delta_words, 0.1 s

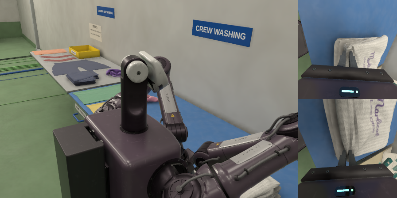R 297 720 714, 43 85 29, 72 -52 46, 7. L 196 720 872, 43 86 28, 72 -51 46, 9. Base. Camera 1629, 1 39 92, 100 -2 0

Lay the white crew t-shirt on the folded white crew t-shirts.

R left 1 down 3 near 1 tipaway 3 tipright 4 close 2 L left 2 down 3 near 1 tipaway 3 tipright 4 close 4 B500500500
